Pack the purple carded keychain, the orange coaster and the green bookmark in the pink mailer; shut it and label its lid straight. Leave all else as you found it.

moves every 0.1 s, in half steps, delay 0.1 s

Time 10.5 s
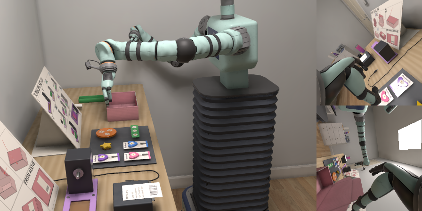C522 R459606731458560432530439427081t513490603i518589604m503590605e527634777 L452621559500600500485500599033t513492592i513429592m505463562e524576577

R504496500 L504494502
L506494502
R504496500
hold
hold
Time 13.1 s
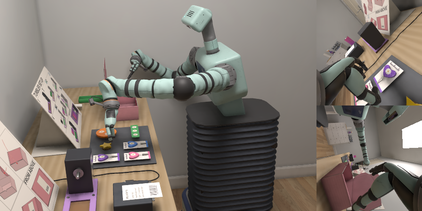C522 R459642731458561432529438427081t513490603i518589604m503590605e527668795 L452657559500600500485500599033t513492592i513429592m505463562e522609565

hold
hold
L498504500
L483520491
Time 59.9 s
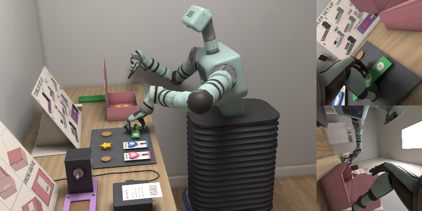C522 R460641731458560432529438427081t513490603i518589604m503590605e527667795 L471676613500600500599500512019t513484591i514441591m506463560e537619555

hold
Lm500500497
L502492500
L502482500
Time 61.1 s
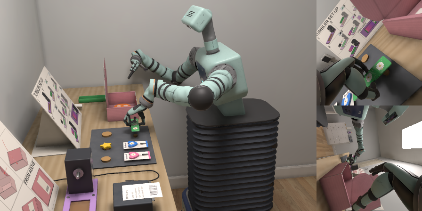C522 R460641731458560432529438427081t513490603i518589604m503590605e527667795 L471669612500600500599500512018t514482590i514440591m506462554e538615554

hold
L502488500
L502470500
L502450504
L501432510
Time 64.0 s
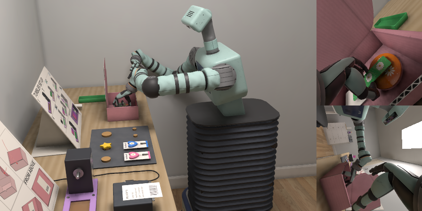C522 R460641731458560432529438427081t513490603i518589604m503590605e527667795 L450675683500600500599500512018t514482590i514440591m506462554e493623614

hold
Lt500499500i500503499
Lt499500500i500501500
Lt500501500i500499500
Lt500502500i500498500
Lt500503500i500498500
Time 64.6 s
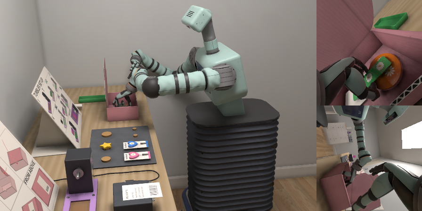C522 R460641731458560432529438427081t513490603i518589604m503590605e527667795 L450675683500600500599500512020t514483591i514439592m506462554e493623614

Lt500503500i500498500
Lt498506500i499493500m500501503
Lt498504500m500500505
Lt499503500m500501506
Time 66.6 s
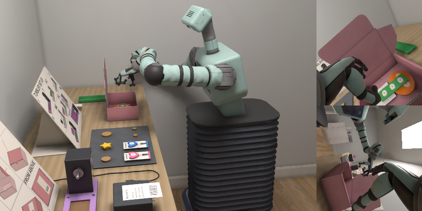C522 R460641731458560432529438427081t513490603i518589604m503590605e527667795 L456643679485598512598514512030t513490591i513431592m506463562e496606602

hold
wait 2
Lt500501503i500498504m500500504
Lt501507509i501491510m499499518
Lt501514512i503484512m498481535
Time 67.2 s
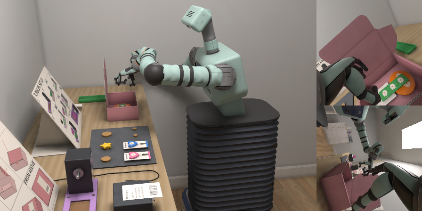C522 R460641731458560432529438427081t513490603i518589604m503590605e527667795 L456643679485598512598514512032t513491593i513429595m505464565e496606602

Lt499518509i504486508m498454537
Lt500514503i504491502m499455523
Lt499507500m500470508
Lm500484500
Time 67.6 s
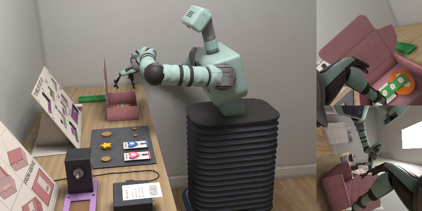C522 R460641731458560432529438427081t513490603i518589604m503590605e527667795 L456643679485598512598514512080t513509604i517412604m503421606e496606602

hold
L504494498t500496501i500502501m500501499
L504480494504500504500t500491501i500508501m500510499
L501464490506500508500t500486501i500512501m500511500
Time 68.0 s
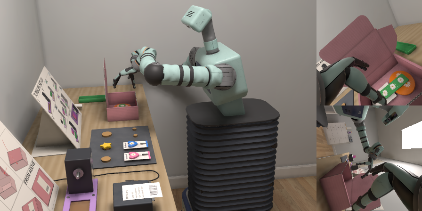C522 R460641731458560432529438427081t513490603i518589604m503590605e527667795 L456642679485598512598514512081t513508604i518412605m503414605e496605602

L501456486507502510500t500487500i500512500m500512500
L503450484509504510500t500489500i500511500m500512500
L501444484511504509500t500488500i500511500m500512500
R504498496 L501440482511502511500t500487500i500511500m500512500
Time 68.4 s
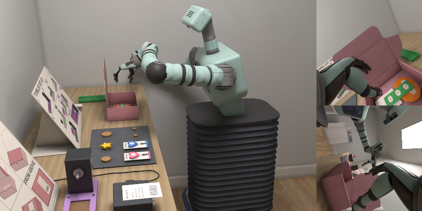C522 R460641731458560432529438427081t513490603i518589604m503590605e527667795 L455632676478596519597520511051t513492605i517428606m503429605e499603598

R505498484 L501438482511502511500t500493500i500511500m500505500
R508498467 L503438482511504511500t500497500i500505500m500505500
R512498455 L503438482511504511500t500497500i500504500m500504500e513498475
R511500449 L501440482511502513500t500497499i500503499m500502499e511502477
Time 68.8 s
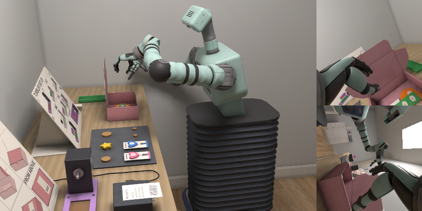C522 R461642727458560432529438427081t513490603i518589604m503590605e527668794 L455619673471592527596527511032t513483605i517439606m503438605e502600592

R513502445 L497444480513502513500t500499500i500501500m500502500
R513502443 L491446480513504513500t500498500i500502500m500501500
R513500443 L483454481511504511500t500495499i500504499m500502499
R513500447 L473462479506502508500t500499500i500499500m501500500
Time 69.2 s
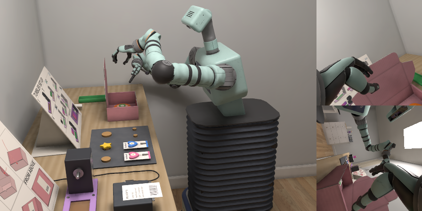C522 R463643715458560432529438427081t513490603i518589604m503590605e524671790 L453607669463586536593535511027t513481604i517442605m503441605e505599586

R511500453 L465474480i500498500m500499500
R510500459 L461482482m500499501
R510502465 L463492486502500502500
R508504471 L467498490
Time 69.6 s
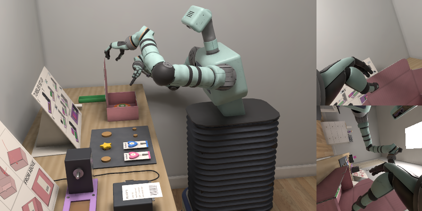C522 R464644705458560432529438427081t513490603i518589604m503590605e522673786 L444602666462584537592537512026t513480604i517441605m504441605e505601585

R507506482 L473498491
R504508492 L482498493
R502506498 L492498496
hold
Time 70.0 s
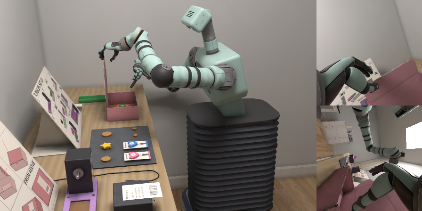C522 R465646702458560432529438427081t513490603i518589604m503590605e521674784 L439603664461584538592537512027t513480604i517441605m504441606e504603586

hold
hold
R502506500 L496512506t500495500i500504500m500506500
R504516500 L489526513
R502518500 L487530515498500502500t500495500i500504500m500506500
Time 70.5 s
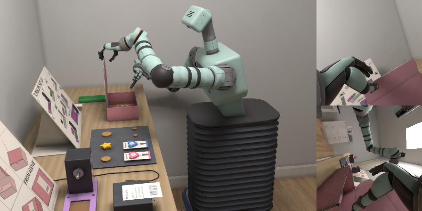C522 R465647702458560432529438427081t513490603i518589604m503590605e522675783 L438604665461584538592537512025t513479604i517442605m504442606e504604586

R502514500 L489526513t500496500i500504500m500506500
R504510500502500502500 L490520509t500496500i500504500m500506500
R504506498 L494514506t500496500i500504500m500506499
R502504498500500500500 L498506504t500496500i500505500m500506499
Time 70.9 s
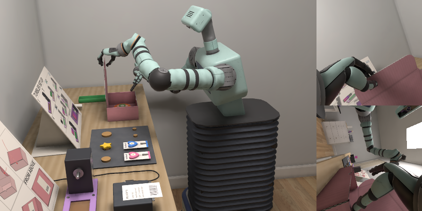C522 R465650702457560432530439427081t511490603i518589604m503590605e524677783 L435610668460584537592538511012t513473604i517447605m504450606e502608589

Lt500496500i500505500m500505500
Rt504498500 Lt500496500i500505500m500505500
Rt505497499 L502498498t500496500i500505500
L502500498499500510500t499500500i500505500m500500499
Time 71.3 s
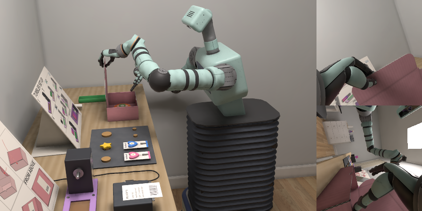C522 R466651702457560433530439426081t510491604i518589604m503590605e525677783 L434612668460584537592538511002t513469605i517453605m504456606e501608589

Rt505496499 L502502500497500520500t500496499i500502499m500502499
Rt506496499 L506504500497500526500t501489496i500505497m500504498
L512508499496500530500t501483493i499509495m500506497
Rt506497499 L514512499496500534500i499511495
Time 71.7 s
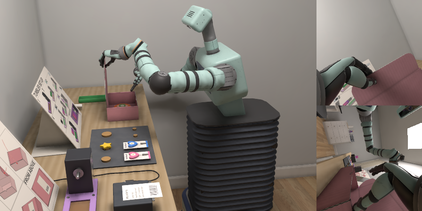C522 R466651702457561433530439426081t511490603i518589604m503590605e525677783 L435612668450579536586550511000t513468605i518454606m503457605e502612588

R500500498 L512518499496500534500m501506497
Rt507497499 L510524499496500534500t500488495m501507497
Rt508497499 L506532500496500534500i499513495e508548492
L502542500496500532500t499488495i499513495m500507496
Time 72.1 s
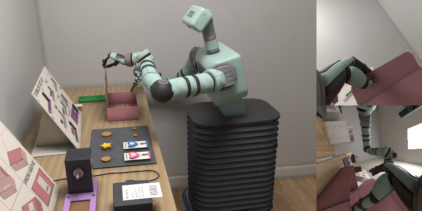C522 R466651702457560433530439426081t511489603i518589604m503590605e524677783 L437613668431564534570571509000t515464603i517451606m503456606e503620585

L498550500496500532500
L496552500496500532500
Rt507498499 L494552498496500532500
L492546498496500532500e510548501
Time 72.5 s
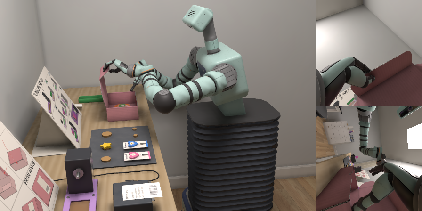C522 R466651702457560433530439427081t512489603i518589604m503590605e524677783 L437620668417546532550586506000t515461602i516451606m502451607e505631584

Rt506498499 L492542498496500532500t500489495i501511496m502512495e508540504
Rt504498499 L496534498495502526500t501487494i501509497
Rt506498499 L498528500497502518500
Rt501499499 L498520500
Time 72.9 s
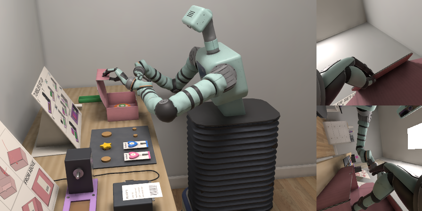C522 R465651702457560433530439426081t512490603i518589604m503590605e524677783 L436627668408525531528596503001t514464603i518453606m503449608e507640585

Rt503499499 L498512502500500500500
hold
Rt505499499 Lt502486494
Rt504499500 L502506502t502489496i499507498m501511496
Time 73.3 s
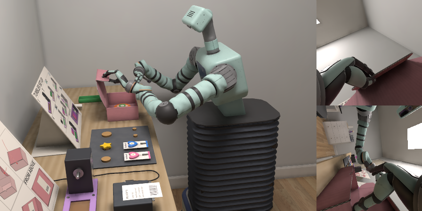C522 R465651702457560433530439426081t511490602i518589604m503590605e524677783 L435628668407520530522597503002t514464603i519452606m503448608e507642585

Rt501500500 L508500504501502490500t501496499i500502499m500504499
Rt505500500 L514492505503504482500t500501500i500499500m500499500
Rt504501500 L518486505503504480500t500501500m500499500
Rt505501500 L522480505503502482500t500502500i500499500m500499500
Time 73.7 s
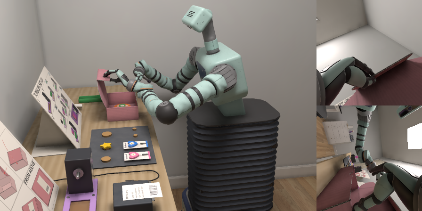C522 R465651702457560433530439426081t511490602i518589604m503590605e525677783 L437628668408525531528596503004t514465604i519451606m503447609e507641585

Rt503501500 L522476505501502488500t500503500i500498500m500498500e496482496
Rt505500500 L520474505502502492500t500506500i500495499m500495498e496482498
Rt504501501 L520474503t499513500i499490498m500492497e498486500
Rt501503501 L524472501500500498500t499517501i499484498m500489498
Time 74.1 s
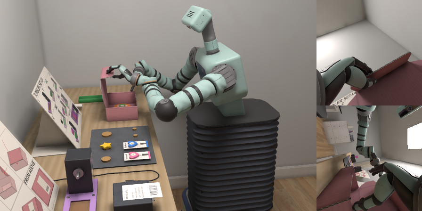C522 R465651702457560433530439426081t512491602i518589604m503590605e524677783 L441624669412534533537593504010t514468604i519447606m503444608e507638584

Rt503502500 L536472498500498498500t499520501i499482499m500487499
Rt503502500 L548474491500500500500t499520500i500484500m500486499
Rt505501500 L547476473492506504500t500520500i500486501m500485499e522474461
R502494498t504501500 L535480452482510507500t500519499i500486500m500484499
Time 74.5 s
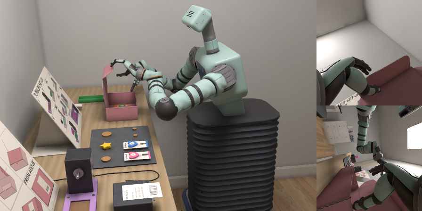C522 R465651702457560433530439427081t512493602i518589604m503590605e525677783 L449618669412535533538592504049t513490605i518427605m503429606e508637582

R498470500t501501500 L514488429473516512500t500514499i500489500m501486500
R492444504498502500500t503501500e468478504 L495496412465522516500i500493499
R475440519490512501500t500497501e478488497 L489500404461526518500t500503499m500496500
R458448534480522501500t498496501 L485502407459526518500
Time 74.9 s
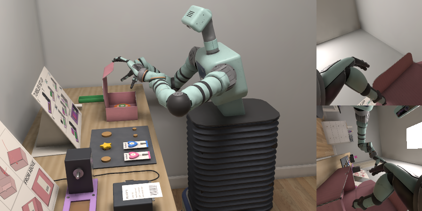C522 R464645703457560433529439427081t515494602i518589604m503590605e521674784 L452616655413534536529594482081t513509604i518412604m504411605e522624564

R444450545476528501500t498497501 L478508423461524516500
R437452552474532501500t500498500 L467516442465520512500e531518484
R433454554474532503500t499500500 L448528467478510507500e490544507
R433454552474532503500 L435534488492502502500e463562522
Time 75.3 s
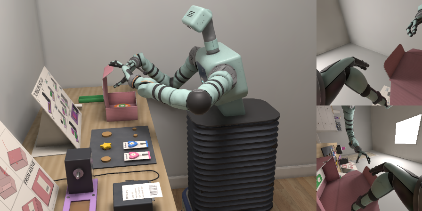C522 R452634712444549433516427433081t514489603i518589604m503590605e520675782 L447618639416534542512587452081t513510603i518411604m503410605e536620555

R436460542474530503500 L444528503498500500500
R439466525476526503500 L463518510
R440474507486518503500 L484506507
R444482493 L498500502
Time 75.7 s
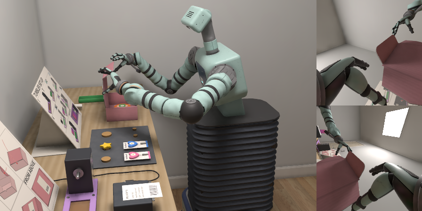C522 R437625721429535439505416446081t513490603i518589604m503590605e517677776 L435624638416535542510585449081t513510603i518411604m503410605e529631560

R453490485
R467496484
R485498491
R498496498
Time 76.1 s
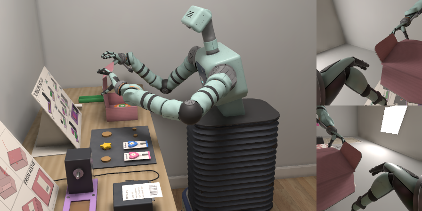C522 R426623718427534440503415448081t513490603i518589604m503590605e509674771 L434625638416535541511585449081t513510603i518411604m503410605e529631560

hold
hold
hold
hold
L504496504
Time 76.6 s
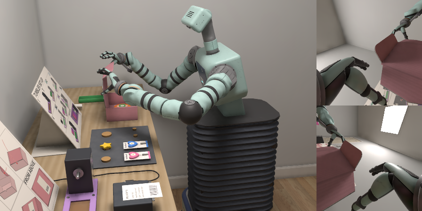C522 R426623718427534440503415447081t513490603i518589604m503590605e509673771 L434625638416535541510585449081t513510603i518411604m503410605e529631560

L504496506
hold
hold
hold
R499502486500502496500 L495496514500502498500
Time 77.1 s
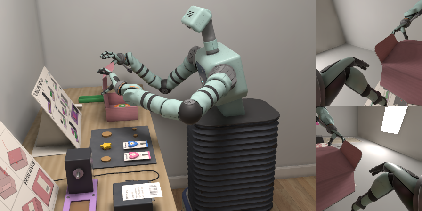C522 R426623718427534441503415447081t513490603i518589604m503590605e509673771 L434625638416535541511585449081t513510603i518411604m503410605e529631560

R498506472500504494500 L490496529
R507506474502510496500e503510482 L498494532498498500500
R517504481506516500500 L511494525494488500500e486456505
R531502484510524503500 L525494521490478503500e492438500
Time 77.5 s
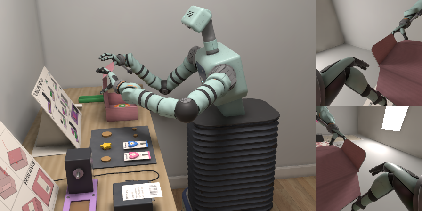C522 R425625714426537444498415447081t513490603i518589604m503590605e509674769 L433625643416536542511585449081t512510603i518411604m503410605e525629562

R539498484510528505500t501500500 L533498520488472501500
R539496482508522504500t504501501 L533500522490474501500t504497502
R535496478504514502500t506503502 L530500528494482498500t506495502
R531498472502508500500t509507503 L526500533498492498500t509492504
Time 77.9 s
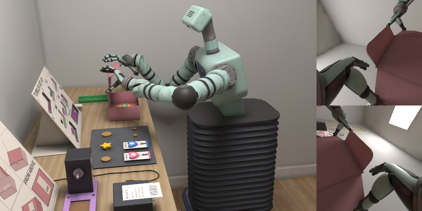C522 R432625711416538461491419441081t507484601i518589604m503590605e513679766 L438625646410537523520581445081t506517600i518411604m503410605e524617563

R528496468498502500500t512510505 L524498537t513488506
R524496467496494498500t514510505 L518496539504506500500t515487507
R518498467494488498500t511509503 L514496539508512500500t514488505
R513498473490480497500t508506502 L510494532512522499500t510491503e492516506
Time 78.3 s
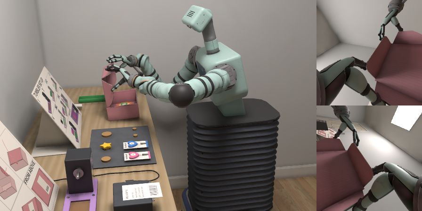C522 R438625706416538462490420441081t512489603i518589604m503590605e515682761 L443625653410539520522580444081t511512602i518411604m503410605e521616565

R511496481488472495500 L507492524514528499500
R511494487488470495500t503503501 L507492516514530499500
R509492489488474495500t501502501 L507494512512526497500t500497501
R506494494492484498500 L504496506506516498500t499498500
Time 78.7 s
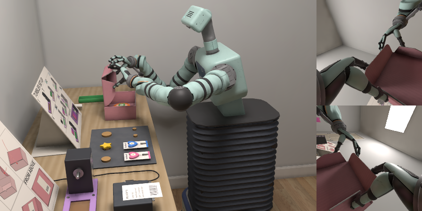C522 R440625701425538445497416446081t517492604i518589604m503590605e514680765 L444624659416537540513585448081t519506605i518411604m503410605e521620565

Rt500502500 Lt498499500
Rt499502500 Lt498500500
Rt499501500 Lt498500500
Rt499501500 Lt498500500
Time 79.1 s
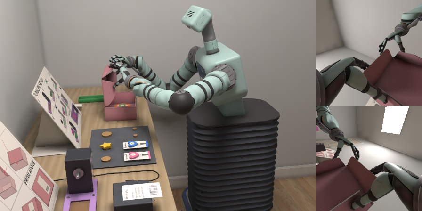C522 R441624700430536439500414449081t516491604i518589604m503590605e513679767 L445624659420537547510586449081t516508604i518411604m503410605e521623565

Rt499501500 Lt498500500
Rt499501500 Lt499500500
hold
hold
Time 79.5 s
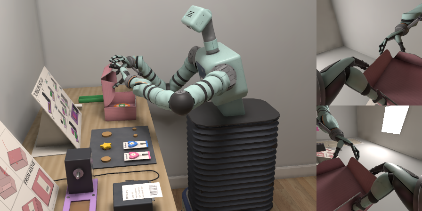C522 R441624700430536439500414449081t513490603i518589604m503590605e513679767 L445624660420537547510586450081t513510603i518411604m503410605e521623565

Rt500502500 Lt500499500
hold
Rt500502500 Lt501500500
R508498500504500500500t501502500 L504500506496502500500
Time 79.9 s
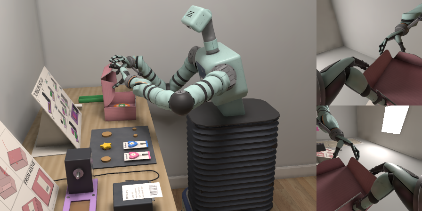C522 R441624700430536439500414449081t512491603i518589604m503590605e513679767 L445624660420537547510586449081t512510603i518411604m503410605e521623565

R516504497516498497500t501503501 L509504512488508499500
R524512495524496499500t502504501 L515510515480512495500
R530518494526490503500 L519516517474516497500
R534520494526484505500 L525520517474520501500t502498501
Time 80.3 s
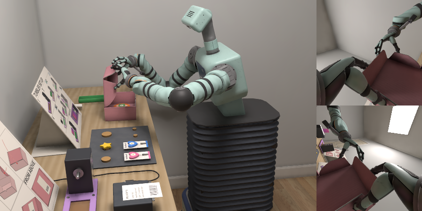C522 R444627699431544442501421438081t512493603i518590604m503590605e513676771 L447626662423543547508579440081t512511603i518411604m503410605e521620565

R536522496523480509500t502501500e504486528 L533522512476524505500
R538526498519474511500t502501500e509492522 L536526508480528509500
R538530498517470511500 L538532504482528509500
R536534500517470509500t502501500 L536536502482528507500
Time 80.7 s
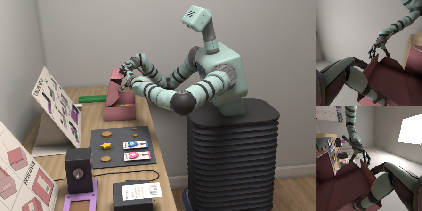C522 R452633698438549439518433428081t513494603i517590604m503590605e514673778 L454633664430548553491568427081t512511603i518411604m503410605e522623564

R534536502514470507500 L534536502484530507500e513598513
R532538504516472507500i501499501 L532538500484530507500e509578516
R528542506519474509500t502501501 L528542500480528505500e503542512
R523538509518476507500 L524540501480524505500
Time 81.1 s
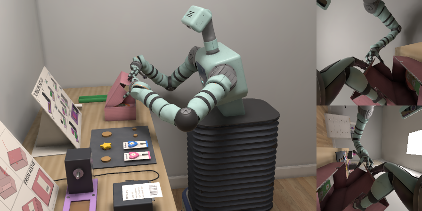C522 R460642699448554434537444426081t514494603i518589604m503590605e517672782 L462642664440553560471556422081t513511603i517410604m503410605e526641565

R519532509516480505500 L520534501484520505500
R512522505512486503500t501501500 L514524501488514503500
R506508502 Li501501501
Rt500501500 Li500501500
